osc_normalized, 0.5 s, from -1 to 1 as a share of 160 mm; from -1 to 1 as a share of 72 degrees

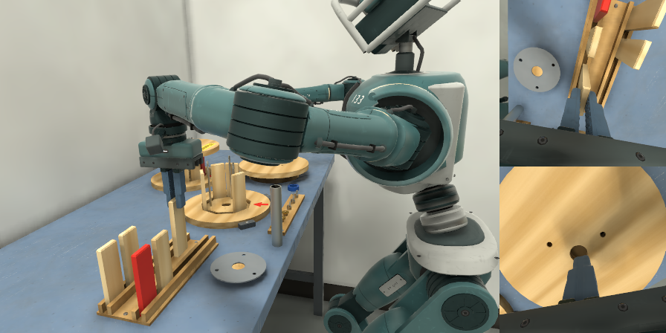R 433 -382 80, 0 0 -100, -47 -88 0, 0. L 446 314 165, 0 0 -100, 100 2 0, 9. Base. Camera 81 904 424, 32 -91 -28, -95 -32 -5

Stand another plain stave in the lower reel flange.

[0.000, 0.000, 0.000, 0.000, 0.000, 0.000, 1.00, -0.005, -0.632, 0.334, 0.002, -0.001, 0.171, 1.00, 0.000, 0.000, 0.000]
